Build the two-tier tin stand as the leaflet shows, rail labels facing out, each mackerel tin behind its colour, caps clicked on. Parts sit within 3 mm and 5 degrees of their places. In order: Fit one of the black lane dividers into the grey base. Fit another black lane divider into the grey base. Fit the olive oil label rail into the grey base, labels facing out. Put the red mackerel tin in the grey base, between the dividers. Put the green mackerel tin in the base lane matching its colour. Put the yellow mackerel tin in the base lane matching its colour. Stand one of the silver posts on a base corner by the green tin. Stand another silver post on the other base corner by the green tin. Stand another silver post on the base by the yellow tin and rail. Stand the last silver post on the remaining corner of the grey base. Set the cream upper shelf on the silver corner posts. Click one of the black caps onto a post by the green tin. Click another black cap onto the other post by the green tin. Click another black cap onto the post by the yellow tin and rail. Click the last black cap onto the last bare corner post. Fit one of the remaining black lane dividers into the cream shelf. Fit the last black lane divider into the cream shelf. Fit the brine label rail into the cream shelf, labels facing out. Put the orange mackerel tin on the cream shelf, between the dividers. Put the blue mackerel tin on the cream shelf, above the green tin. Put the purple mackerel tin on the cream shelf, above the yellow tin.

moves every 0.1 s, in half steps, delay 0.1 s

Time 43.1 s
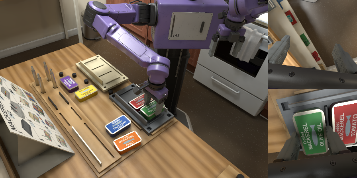C542 R526673412500600500435500576058e465593464 L600627452500600500600500505094e677567485

R502524499500500500510
R502514499500500500503
hold
hold
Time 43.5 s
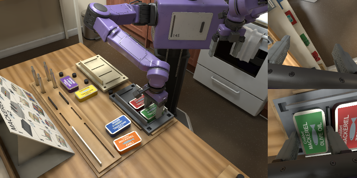C542 R527677412500600500435500576061e466594463 L600627452500600500600500505094e677567485

hold
hold
R496500505
R494498506
R494492506
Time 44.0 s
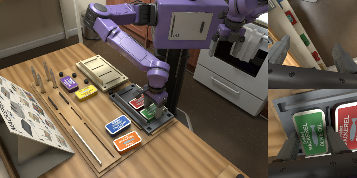C542 R527677412500600500435500576061e466595463 L600627452500600500600500505094e677567485

R498482504
R499468503e492492510
R495456503e490490514
R471442511e471486532
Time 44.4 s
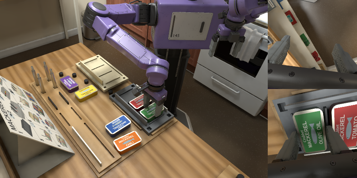C542 R526675413500600500435500576061e465594464 L600627452500600500600500505094e677567485

R441434523e448488556
R406438538e424500583
R378450550e413520602
R361466556e408544616
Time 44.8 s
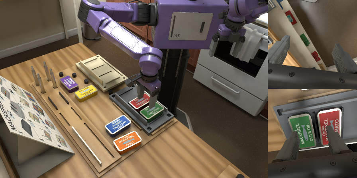C542 R517665417500600499435500576061e458592471 L600627452500600500600500505094e677567485

R351480560503500501511
R349490561
R348500562
R349508564
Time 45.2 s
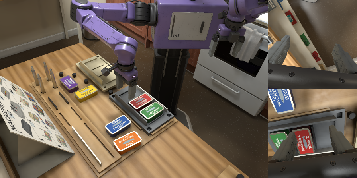C542 R494661426500600500435500576072e445600490 L600627452500600500600500505094e677567485

R349516564
R350526563
R352536561501500502500
R359550557
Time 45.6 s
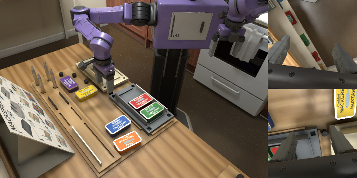C542 R471663436501600500435501576072e439616511 L600627452500600500600500505094e677567485

R370560553
R402564540
R435560529
R466544514
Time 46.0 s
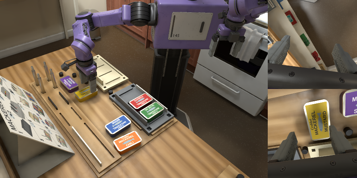C542 R452672443501600500435501576072e441629525 L600627452500600500600500505094e677567485

R485524507
hold
hold
hold
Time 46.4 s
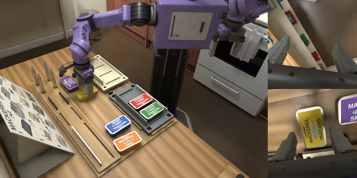C542 R449676445500600500435500576072e442632527 L600627452500600500600500505094e677567485

R498512501
R498524501
R498532501
R500534500
R500524500
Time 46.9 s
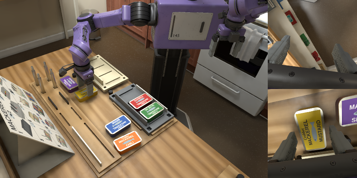C542 R449679445500600500435500576072e442632528 L600627452500600500600500505094e677567485

R500514500
hold
R500502500500500500481
hold
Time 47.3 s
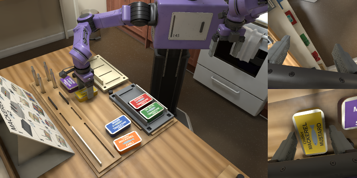C542 R449682445500600500435500576072e442633528 L600627452500600500600500505094e677567485

hold
hold
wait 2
R500480500
R503456501
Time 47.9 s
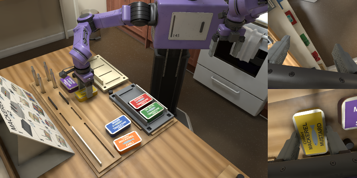C542 R449682445500600500435500576058e442633528 L600627452500600500600500505094e677567485

R518420498
R541394498
R577388495
R611400492
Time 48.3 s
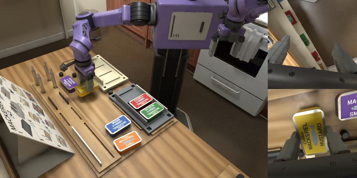C542 R452670445500600500435500576058e441630527 L600627452500600500600500505094e677567485

R638424492
R656450490
R666478491
R666502491
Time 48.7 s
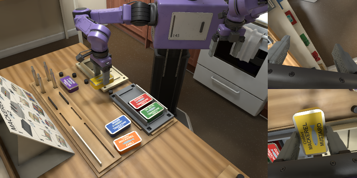C542 R473659443499600500435499576058e439621519 L600627452500600500600500505094e677567485

R658530493
R642552494
R606564495
R567562498
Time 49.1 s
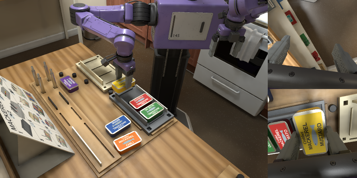C542 R496663441499600501435499576058e440610504 L600627452500600500600500505094e677567485

R533544500
R514524500
R506510501499500498500
hold
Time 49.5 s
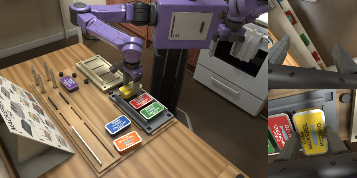C542 R502670441500600500435500576058e441607497 L600627452500600500600500505094e677567485

hold
hold
R499510498
R497520499
R497532499
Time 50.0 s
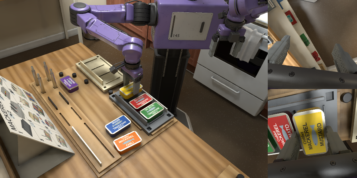C542 R503670440500600500435500576058e441607497 L600627452500600500600500505094e677567485

R498536501
R499532503
R499524503500500500510
R499514503500500500503
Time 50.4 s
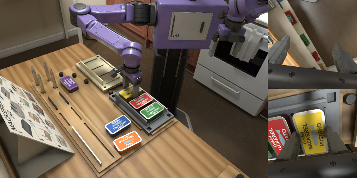C542 R502676440500600500435500576058e441608497 L600627452500600500600500505094e677567485

hold
hold
hold
hold
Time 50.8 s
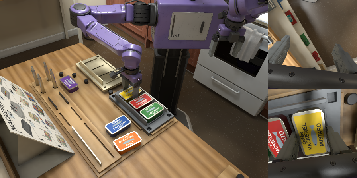C542 R502678441500600500435500576061e441608497 L600627452500600500600500505094e677567485

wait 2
R502500496
R506498494
R506492494
R503482498
R500468500
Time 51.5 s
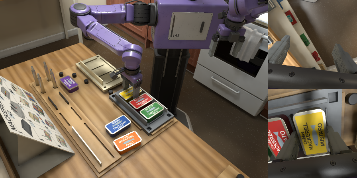C542 R503677440500600500435500576061e442608496 L600627452500600500600500505094e677567485

R492456503
R470438505
R440426509
R404422513
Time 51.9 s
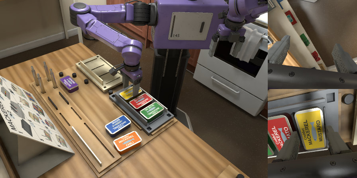C542 R502673440500600500435500576061e441608498 L600627452500600500600500505094e677567485

R377426518
R358436522
R351446525501500502473
R345456524501500502500
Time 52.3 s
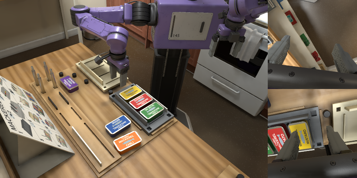C542 R485659443501600500435501576061e439616512 L600627452500600500600500505094e677567485

R343462525
R341468524
R339472525
R339480525
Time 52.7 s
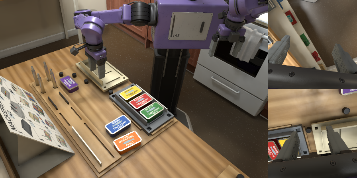C542 R461653446501600500435501576061e440625523 L600627452500600500600500505094e677567485

R337484526e505506530
R337492526e502496522
R337500526e501496513
R343514525e501502502
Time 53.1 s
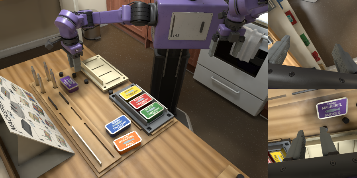C542 R436650451501600500435501576034e441627528 L600627452500600500600500505094e677567485

R357528523
R390540517
R427544512
R462534507
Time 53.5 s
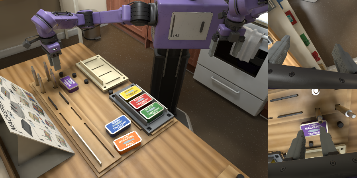C542 R414653454501600500435501576034e441627528 L600627452500600500600500505094e677567485

R483520503
hold
hold
hold
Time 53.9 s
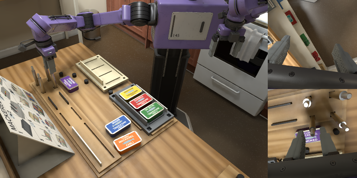C542 R409657455500600500435500576034e441629528 L600627452500600500600500505094e677567485

R500510500
R500520500
R500536500
R499546498
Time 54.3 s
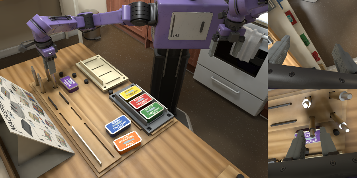C542 R409658455500600500435500576034e441630528 L600627452500600500600500505094e677567485

R497546499
R498540501498500501500
R500524500
hold
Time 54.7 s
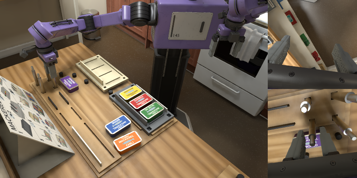C542 R409665455500600500435500576034e442633528 L600627452500600500600500505094e677567485

hold
R500500500500500500466
R500500500
hold
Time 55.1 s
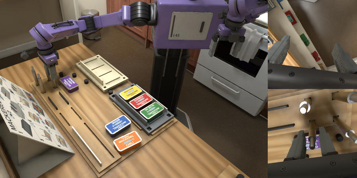C542 R409667455500600500435500576016e443634529 L600627452500600500600500505094e677567485

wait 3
R500486500
R503468501
R518448496500502500500
R540436489500506500500
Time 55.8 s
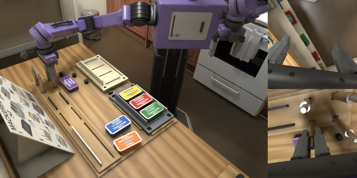C542 R409665455500600500435500576015e442633529 L600627452500600500600500505094e677567485

R580436476500512500500
R614444464500518500500
R642458456502524499500
R657468454502526499500
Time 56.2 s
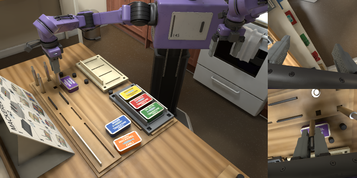C542 R418656452499600499439500580015e441628529 L600627452500600500600500505094e677567485

R664476452501526497500
R666480453499526498500
R666482453499528498500
R666482453499528498500
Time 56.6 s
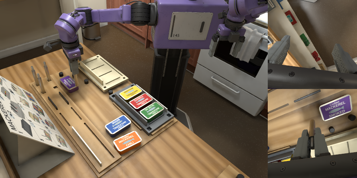C542 R443651444499600500451500587015e439621524 L600627452500600500600500505094e677567485

R666484453501528497500
R668486452501526497500
R668488452501526497500
R668488452500528500500
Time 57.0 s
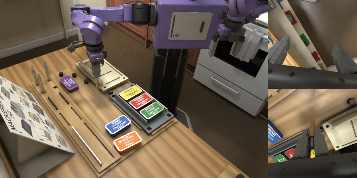C542 R468649436499600500464500593015e439614512 L600627452500600500600500505094e677567485

R668490452500528500500
R668490452499528498500
R667492450499528498500
R667494450499528498500
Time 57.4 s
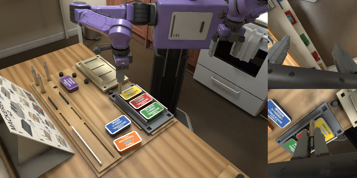C542 R494647428499600501478499598015e443603493 L600627452500600500600500505094e677567485

R667496450499528498500
R667502450499528498500e602448384
R665510451497528499500e612458392
R659522453497526499500e617474401
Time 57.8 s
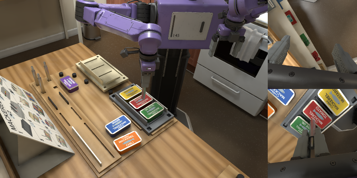C542 R519646420499600501493499600015e456593474 L600627452500600500600500505094e677567485

R636542460497522499500
R604562470499516498500
R564570481
R531568490498506497500
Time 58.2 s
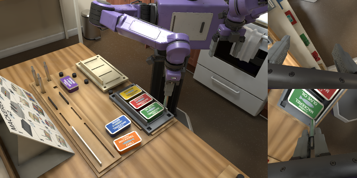C542 R542652414498600501505499600015e472590460 L600627452500600500600500505094e677567486

R510548494
hold
R502510499
hold
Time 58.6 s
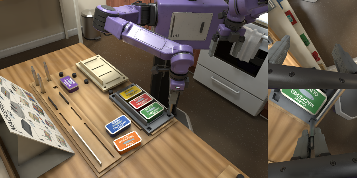C542 R545660412500600500508500600015e475593457 L600627452500600500600500505094e677567486

hold
hold
hold
R499502498
R499504498498500501500
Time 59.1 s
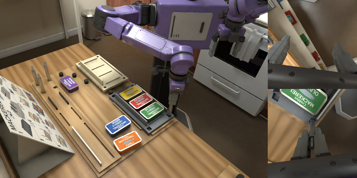C542 R546661412500600500508500600015e475593457 L600627452500600500600500505094e677567486

R500506500
R498508501
R498510501e498512497
R498512501
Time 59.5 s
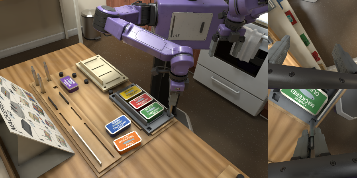C542 R545662412499600499508501600015e475594456 L600627452500600500600500505094e677567486

R500514500
R500514500
R500514500
R500512500
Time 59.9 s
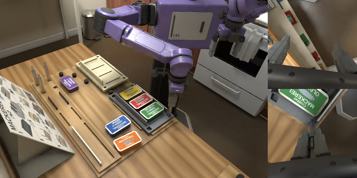C542 R545664412500600500508500600015e475595456 L600627452500600500600500505094e677567485

R500508500
hold
R500502500
hold
